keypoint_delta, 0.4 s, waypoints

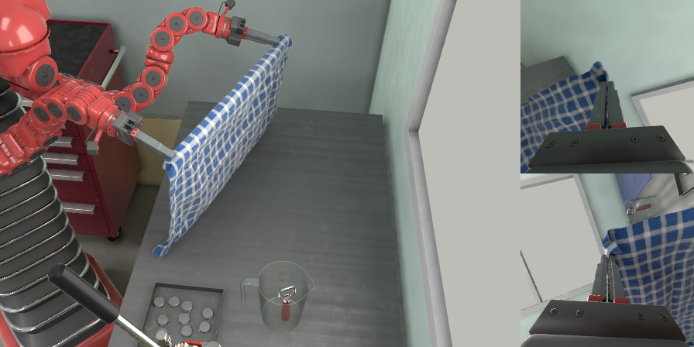R -197 822 872, 86 25 -44, -6 91 41, 2. L 51 824 1357, 97 25 -7, 20 -89 -41, 2. Camera 1184, 1 71 70, 100 -1 0

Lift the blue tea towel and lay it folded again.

R499501501499501500500493496 L500500501499502502502494498
